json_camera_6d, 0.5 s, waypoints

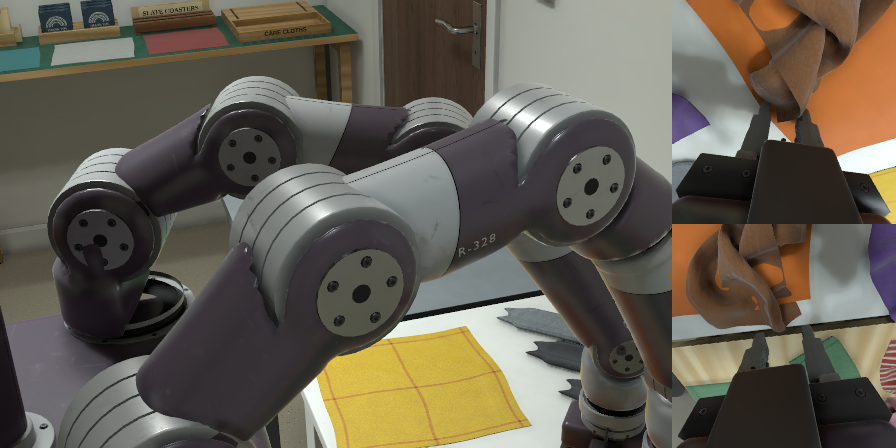R 303 321 864, 5 90 44, 95 -18 27, 42. L 294 315 1034, 5 90 43, -90 -14 40, 32. Base. Camera 766, -5 -90 -43
{"right": {"position": [0.303, 0.321, 0.864], "rotation": [-0.322, -0.403, 0.857, 0.946, -0.182, 0.269], "gripper": 0.042}, "left": {"position": [0.294, 0.315, 1.034], "rotation": [-0.426, 0.409, -0.807, -0.903, -0.142, 0.405], "gripper": 0.032}, "base": [0.000, 0.000, 0.000]}

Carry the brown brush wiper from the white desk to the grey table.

{"right": {"position": [0.303, 0.321, 0.864], "rotation": [-0.322, -0.403, 0.857, 0.946, -0.182, 0.269], "gripper": 0.042}, "left": {"position": [0.293, 0.315, 1.033], "rotation": [-0.425, 0.415, -0.804, -0.903, -0.139, 0.406], "gripper": 0.010}, "base": [0.000, 0.000, 0.000]}
